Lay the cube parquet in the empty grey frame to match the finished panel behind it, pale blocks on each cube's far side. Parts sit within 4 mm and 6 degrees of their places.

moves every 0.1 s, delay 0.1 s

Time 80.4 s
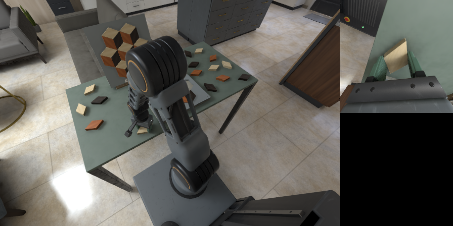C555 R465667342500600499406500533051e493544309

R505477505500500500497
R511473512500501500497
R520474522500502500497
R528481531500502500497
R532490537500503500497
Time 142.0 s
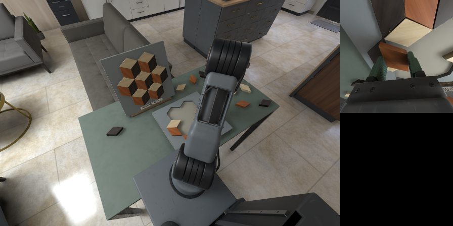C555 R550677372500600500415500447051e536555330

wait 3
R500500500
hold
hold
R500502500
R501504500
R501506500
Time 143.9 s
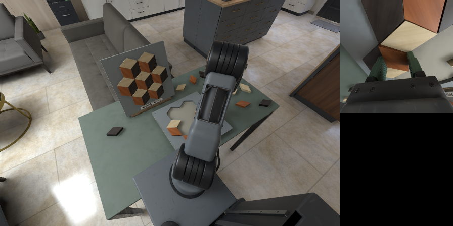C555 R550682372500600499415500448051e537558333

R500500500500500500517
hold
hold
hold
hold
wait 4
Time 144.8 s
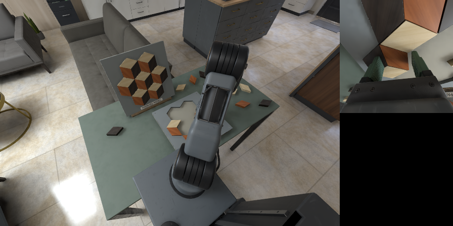C555 R550682372500600499415500448068e537558333

hold
R500496500500500500460
R498492500500500500460
R491487498500500500460
R480485496
R465486494500501500460
R453490492500501500460
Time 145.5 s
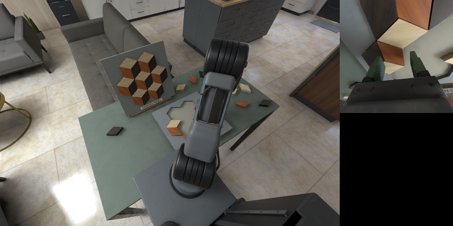C555 R542676370500600499415500448048e531553329

R447495490500500500466
R445498489500500501500
R444500489
R443500490
R443500490500501500500
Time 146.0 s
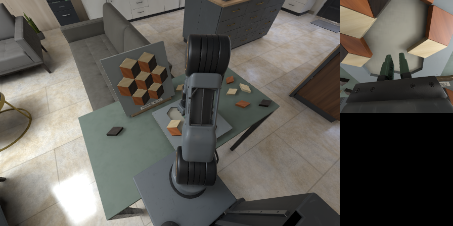C555 R517675365500600499414500448014e516549326

R443500489
R443500489
R443501490
R443501490
R443500490
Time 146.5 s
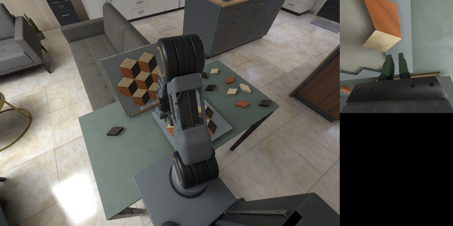C555 R488675360501600500414501449014e500550323

R443500490500501501500
R442500490
R442501490
R443500490
R443500489
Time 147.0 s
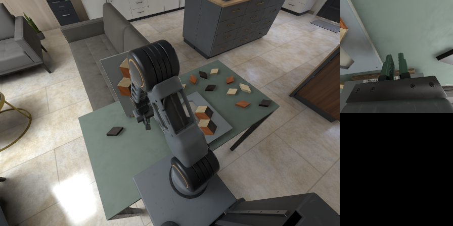C555 R459675355501600500413501450014e485553319

R443501490500501501500
R443503490
R443506490
R446509490
R450513491
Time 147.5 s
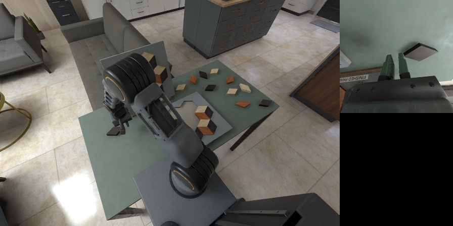C555 R430676349501600500413501451014e471562316

R459514492
R469514494
R482511497500501501500
R492508499
R497504500
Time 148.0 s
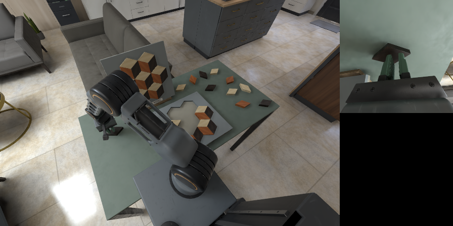C555 R414683346500600500413500451014e462571315

hold
hold
hold
R500503500
R500506500
R500506500
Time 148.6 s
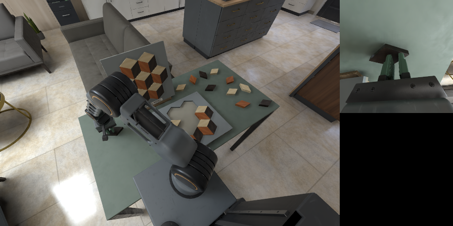C555 R413684346500600500413500451014e462572315

R500504500
R499502499
R498501497
R495501494
R493501492
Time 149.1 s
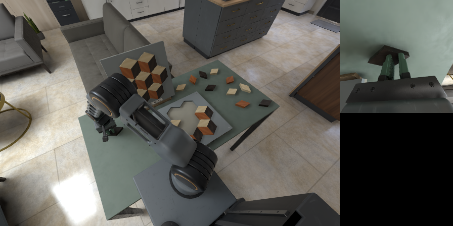C555 R413685345500600500413500451014e461573315

R492501491
R491501490
R490501489
R490501490
R491501491
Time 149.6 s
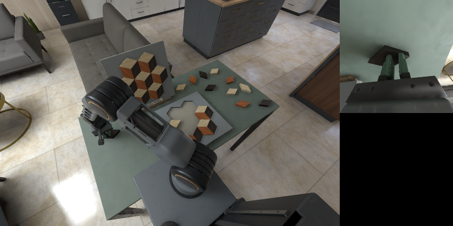C555 R408685340500600500413500451014e458574312

R492501491
R494501493
R496501496
R498499498
R499496499
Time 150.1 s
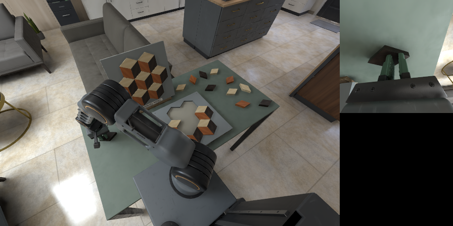C555 R405685337500600500413500451014e457574310

R499491500
R500489500
R500493500
R500498500
hold
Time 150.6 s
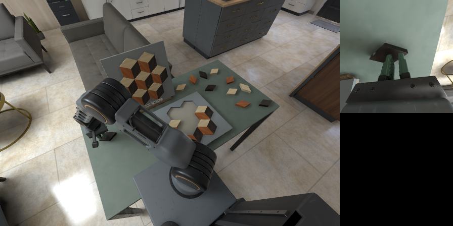C555 R405682337500600500413500451014e458572310

hold
R500496500500500500540
R500492500500500500540
R500488500500503500540
R501486500499506500540
R501487501499511500540
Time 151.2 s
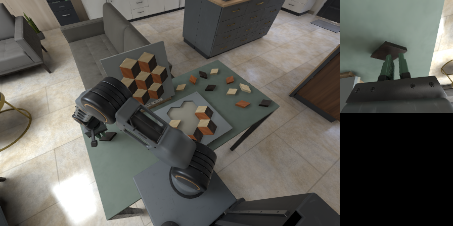C555 R405678337500600500411500454023e460569309

R501490501500515500540
R501495501500518500500
R500498500500518500500
R500499501500519500500
R500500501500519500500
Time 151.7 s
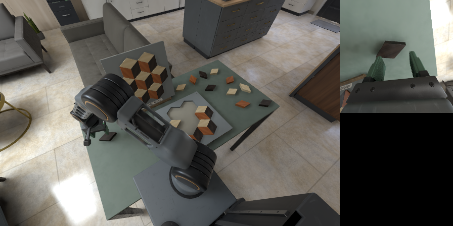C555 R405675337500600499401500484068e461568309

R501500501500518500500
R501500501500518500500
R501500501500518500500
R501500501500518500500
R501502501500519500500
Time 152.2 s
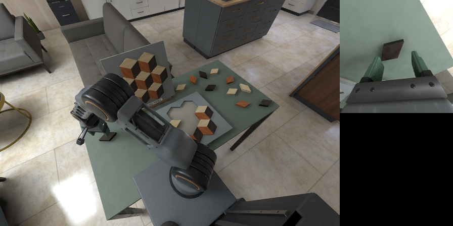C555 R405675338500600499401500514068e461568309

R500505501500519500500
R500509500500517500500
R501511500500516500500
R501512500500513500500
R501512501500510500500
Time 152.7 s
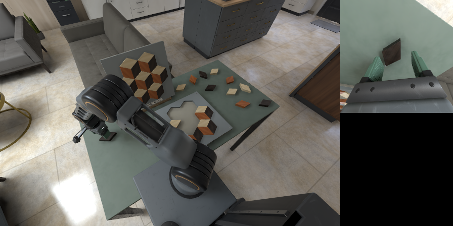C555 R406679338500600500410500544068e460570310

R500510501500506500500
R500507500500503500500
R500503500
hold
hold
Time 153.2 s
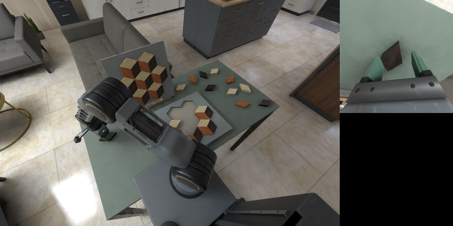C555 R406682338500600500414500551068e459572311

hold
hold
R500489500500500500460
R501480500500500500460
R504483501500500500460
R507496501
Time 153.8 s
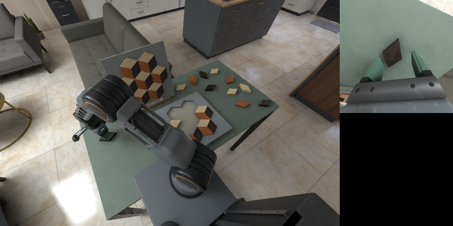C555 R406677338500600500414500551060e461568310

R506513501500499500460
R504522501500499500463
R503518501
R501507501
hold
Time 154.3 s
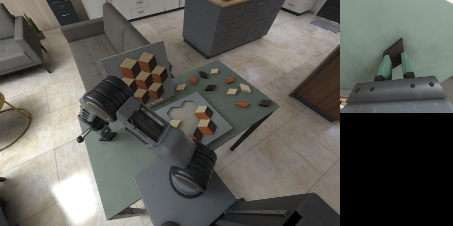C555 R408683339500600500414500550014e459571311

hold
hold
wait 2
R499503500
R500506500
R500506500
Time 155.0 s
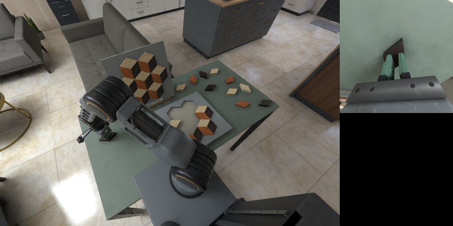C555 R408685339500600500414500550014e459572311

R500504500
R498502500
R496501499
R494501499
R492501500
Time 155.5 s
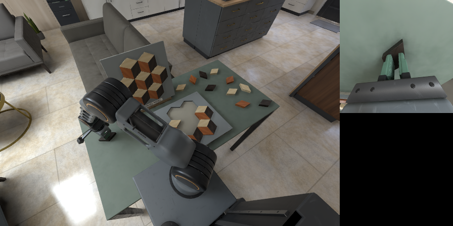C555 R407685338500600500414500550014e458573311

R493501500
R495501500
R497498500
R499496500
R500492500
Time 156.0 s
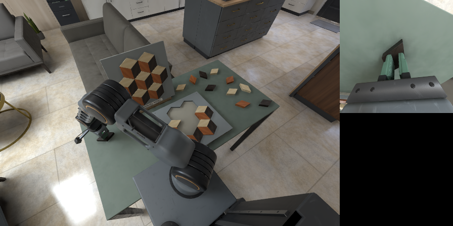C555 R405685338500600500414500550014e458574311

R500490500
R500492500
hold
hold
hold
R500496500500500500540
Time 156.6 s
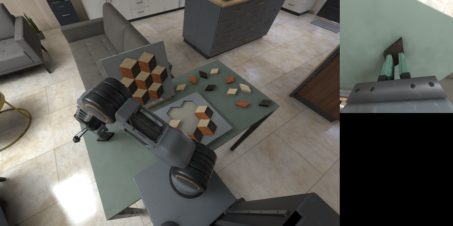C555 R405682338500600500414500550014e458572310

R500493500500500500540
R502494500500500500540
R504499501500500500540
R504505501500500500540
R503508500500500500540
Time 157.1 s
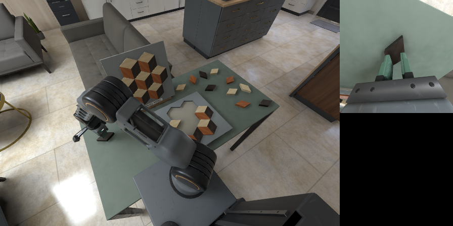C555 R406681339500600500414500550031e459571310

R502507500500500500537
hold
R500500500
hold
hold
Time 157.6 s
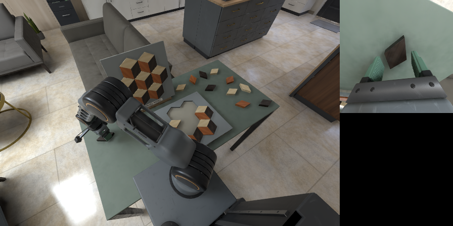C555 R406682338500600500414500550068e459572311

hold
R500505500
R501510500500501500500
R501511499
R501507499
hold
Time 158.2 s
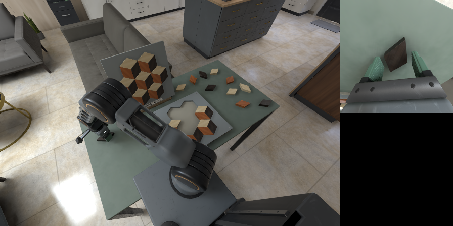C555 R406686338500600500414500551068e458574311

R500501500
hold
hold
R500500500500500500480
hold
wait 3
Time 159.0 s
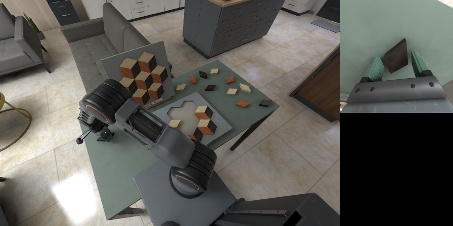C555 R406686338500600500414500551061e458574311

hold
hold
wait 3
R500493501
R500485501
R501476500
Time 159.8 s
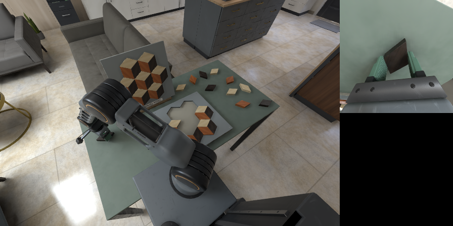C555 R406684338500600500414500551051e459572311

R503473500
R509475501500498500500
R519481502500495499500
R533489504500490500500
R544496506500487500500
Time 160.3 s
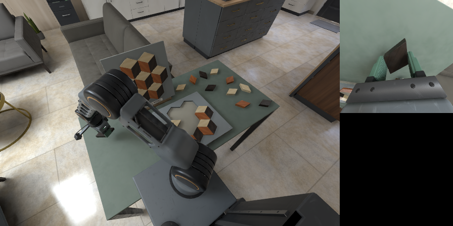C555 R416673340500600500409500542051e466562309

R552499506500486500500
R554500506500485499500
R555500506500484499500
R555500507500484499500
R555500507500485500500
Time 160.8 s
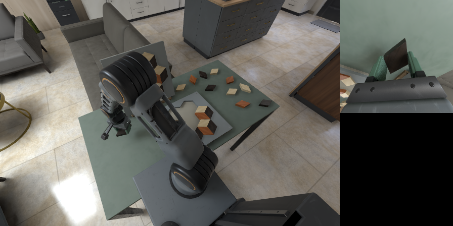C555 R442673342500600500402500519051e479553312

R555500506500485500500
R555500506500485499500
R554500507500485499500
R554500507500485499500
R555500507500485499500
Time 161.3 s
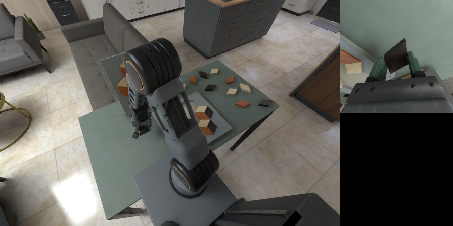C555 R470673346500600499400500492051e493547314

R555500506500485499500
R555500507500484500500
R555501507500484500500
R554502507500485499500
R552505507500486499500
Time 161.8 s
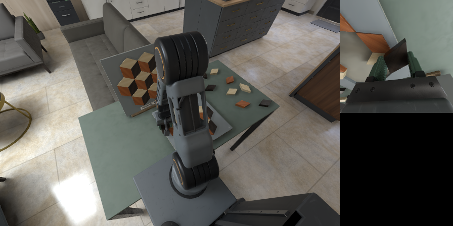C555 R498673349499600499406499465051e507545318

R549507506500486499500
R541507505500489499500
R531507504500492499500
R518505504500495499500
R509504503
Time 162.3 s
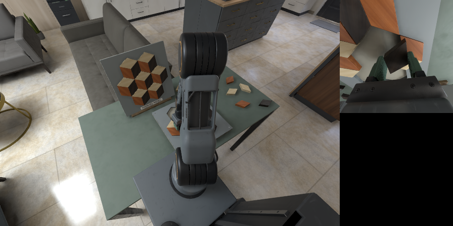C555 R517676351500600499414499449051e517547322

R503502501500499500500
hold
hold
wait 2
R500503500
R500507500
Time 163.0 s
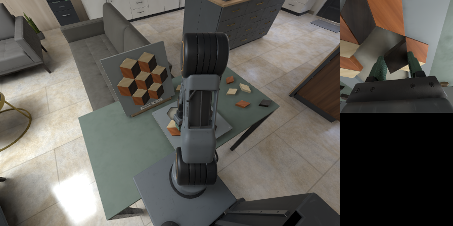C555 R518677351500600499415499448051e518547323

R500509500
R500509500
R498508500
R497506500
R498503501
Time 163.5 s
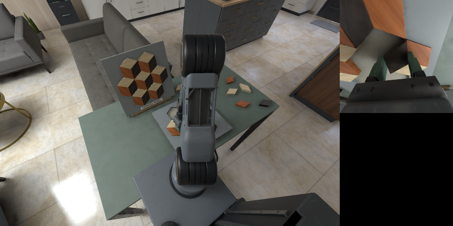C555 R517681351500600499415499448051e517550327

R500501500
hold
hold
hold
R500500500500500500517
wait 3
